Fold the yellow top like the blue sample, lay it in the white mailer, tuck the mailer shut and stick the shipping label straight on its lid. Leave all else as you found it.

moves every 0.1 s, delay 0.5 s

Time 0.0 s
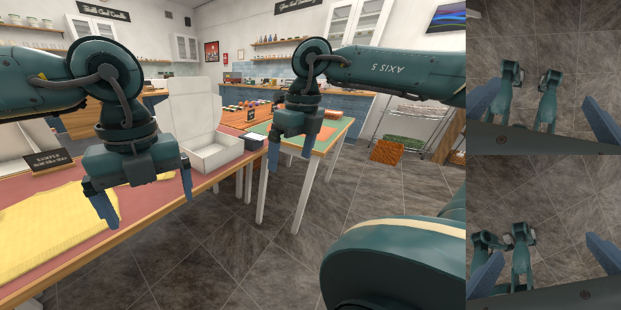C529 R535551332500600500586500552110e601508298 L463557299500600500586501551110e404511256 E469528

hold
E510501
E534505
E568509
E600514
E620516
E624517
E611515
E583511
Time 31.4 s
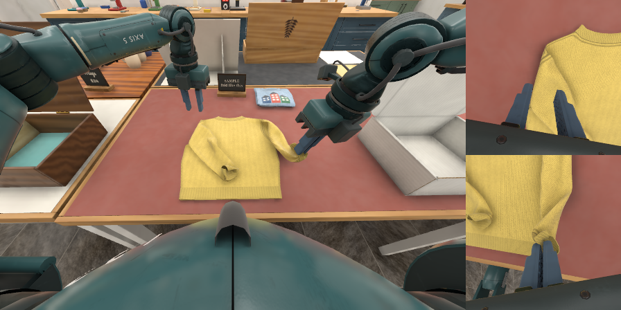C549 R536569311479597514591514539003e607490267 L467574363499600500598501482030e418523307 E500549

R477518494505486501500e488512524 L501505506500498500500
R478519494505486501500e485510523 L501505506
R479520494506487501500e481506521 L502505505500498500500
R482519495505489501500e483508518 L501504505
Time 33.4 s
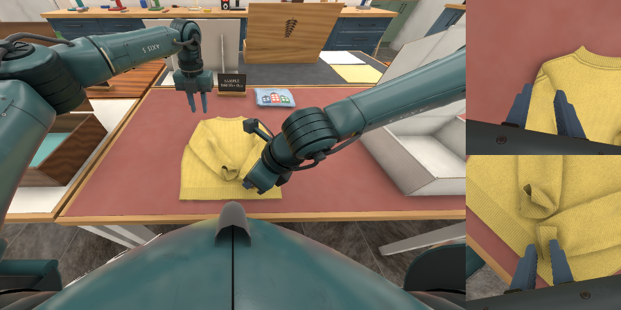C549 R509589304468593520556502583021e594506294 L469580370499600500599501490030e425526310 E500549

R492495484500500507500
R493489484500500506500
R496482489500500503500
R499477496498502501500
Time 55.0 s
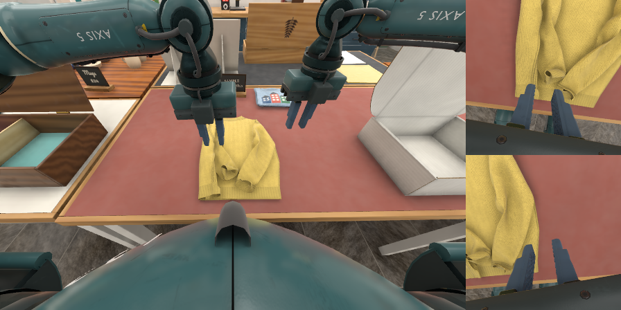C549 R539565334499600499599501514025e600507290 L491566311506600500600494498024e415515304 E500549

R478511530501496500500 L540512494500501503500
R478515527 L538514496500501502500
R483519519501499501500 L531517498
R490521511 L523519500
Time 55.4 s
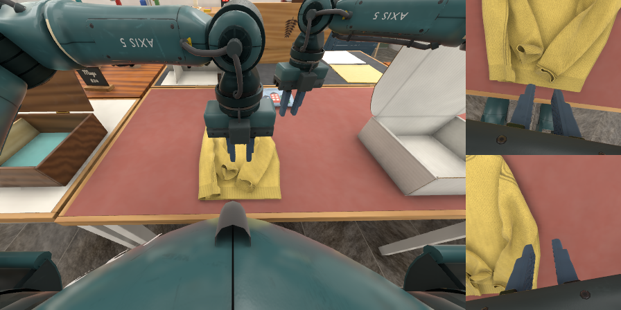C549 R538568350500600499598500520025e590510298 L507568303504600500600496496024e433514308 E500549

R495519505 L514518500500500500500
R497514502 L508513500
R498507500 L504507500
hold
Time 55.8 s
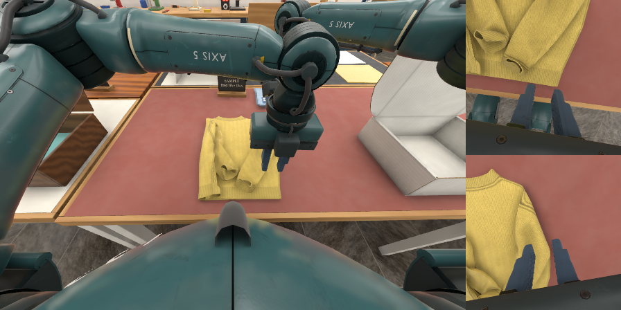C549 R529573362500600499597500524025e577515305 L524574301500600500600500494024e451516309 E500549

hold
hold
R499503500500499500500 L499503500
R498506499 L498507500
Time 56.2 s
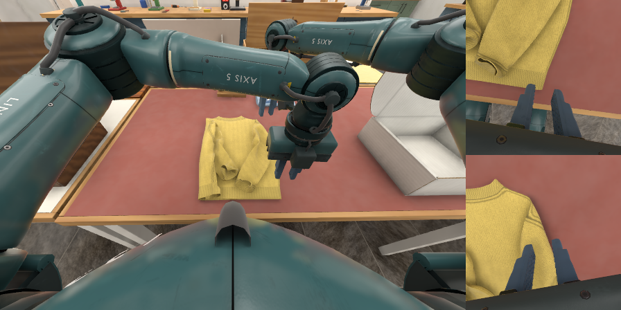C549 R527580364500600499597500524025e576518307 L529580301500600500600500494024e456519309 E500549

R498510499500498499500 L498510500500501500500e497502501
R498513499501497499500 L498513500e498503501
R497517498 L498517501500501500500e500505501
R498519498500498500500 L498520501e499509502
R499518499 L498518500
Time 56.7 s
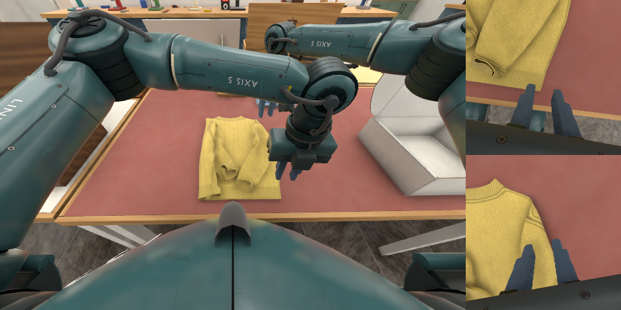C549 R527581364500600499597500525025e576519307 L529582301500600500600500494024e455520309 E500549

R499515500500499500503 L499515500
R499511500 L499511500
R500508500500499500500 L500508500
L500504500
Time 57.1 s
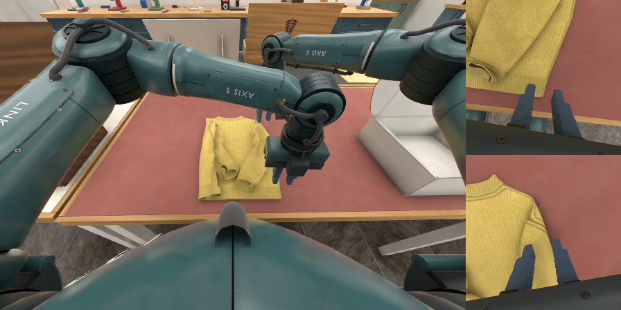C549 R526587363500600500596499528025e576522307 L528588301500600500600500492024e455522310 E500549

hold
hold
R500500500
R500501500 L500501500
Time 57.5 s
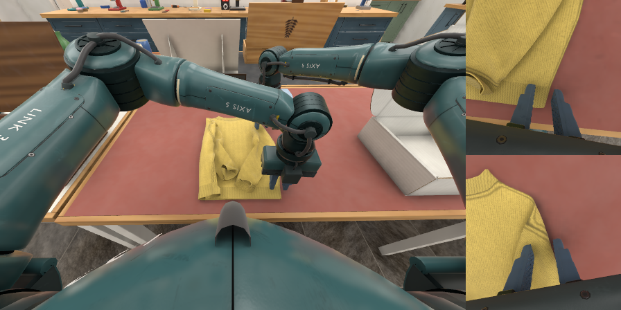C549 R525593363501600500595499530028e575524308 L528594301500600500600500492024e455525310 E500549

R500503500 L500502500
R500504500 L500503500
R500503500 L500503500
R500503500 L500503500
R500503500 L500503500
R500503500 L500503500
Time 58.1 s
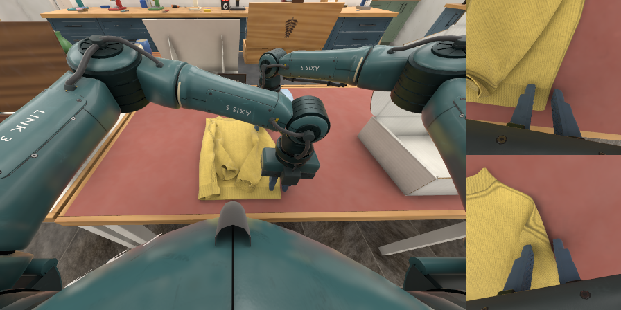C549 R525594363501600500595499530028e575525308 L528595301500600500600500492024e455525310 E500549

hold
R500504500 L500503500
hold
hold
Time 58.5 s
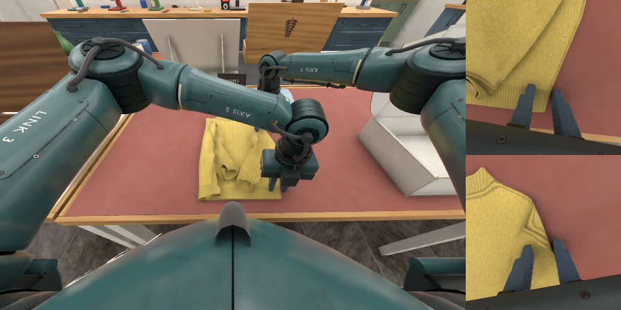C549 R526595363500600500595499530028e575525308 L528596301500600500600500492024e455525310 E500549

hold
R500504500500500500496 L500503500500500499497
R499503499 L499503500
R498503499500500500492 L498503500500500500494
R498504499 L498503500500500500500
R498504499499500499493 L498502500500500499495
R498504499
R499504499500500499496 L498503501500500500497
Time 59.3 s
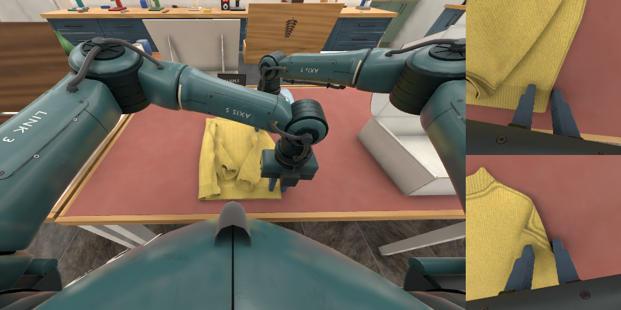C549 R525595363500600500595500530023e576525308 L527596301500600500600500492021e455525311 E500549

R498504499
R498504499 L498503500500500500495
R497504499 L497503501
R497504499499500500495 L497502501
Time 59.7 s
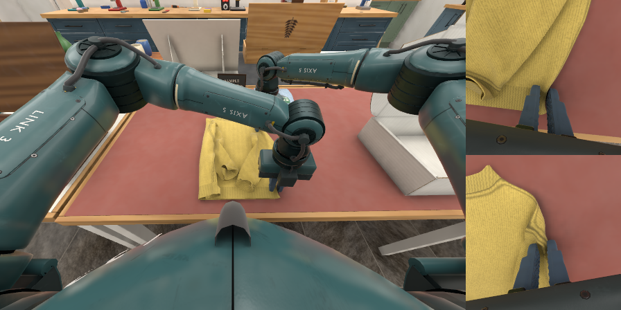C549 R524595363500600500595500530012e575525309 L527596301501600501600499492011e454525311 E500549

hold
L498503500
L499503500
R499503500
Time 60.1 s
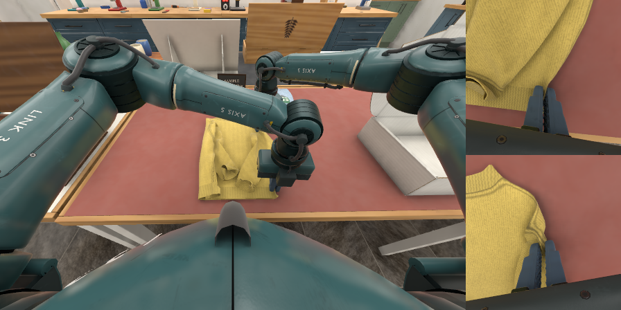C549 R523595363501600501595499530008e574525309 L526596301500600501600500492004e453525311 E500549

hold
hold
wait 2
R498502500501501499500 L498502501499500499500
R497501500501501498500 L497500500499500498500
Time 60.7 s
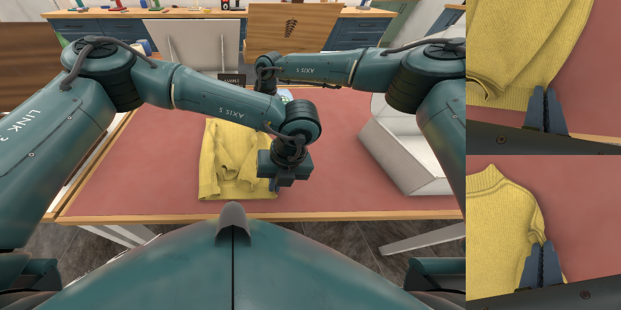C549 R523595363501600500595500530004e574525309 L525596301501600501600499492004e453525311 E500549

R496499500501501497500 L495498500500499497500
R496496501501502496500 L495495500500499496500
R495494501502504494500 L495492500499498494500
R494492501502504493500 L494491500499498493500
R494491501503504493500 L493491500500498493500
R494491501503505493500 L493491500500499493500
R494492501503505493500 L493491500500499493500
